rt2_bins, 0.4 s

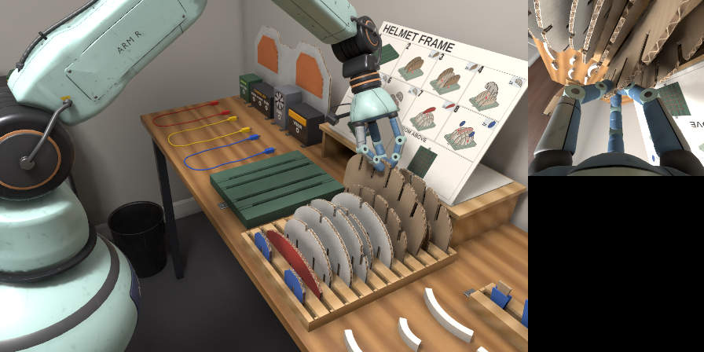R 592 -50 150, 0 -52 -86, 100 1 0, 3, tips 0 -13 146, 5 4 146, -8 4 145. Base. Camera 34 -594 587, 39 75 -53, 88 -47 -1

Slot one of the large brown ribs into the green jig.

0 119 148 193 128 127 155 205 128 137 120 118 122 116 138 122 116 128 128 128
